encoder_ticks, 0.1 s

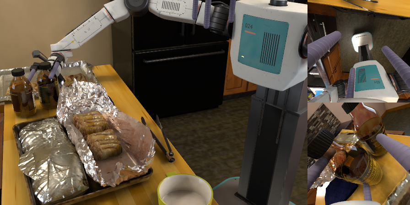R joints 112 48 11 54 76 -74 -108, 789 -510 87, 69 67 -29, 72 -68 15, 116. L joints 142 23 79 98 99 117 -147, 435 -5 383, 0 0 -100, 0 -100 0, 116. Torso joints 778. Camera 1245 662 614, -59 -67 -45, -76 65 1
3317,2599,2169,2658,2911,1202,821,116,3669,2314,2949,3160,3176,3382,372,116,778

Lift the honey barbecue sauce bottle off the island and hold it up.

3317,2599,2169,2657,2911,1201,823,76,3668,2313,2949,3160,3176,3382,371,116,778
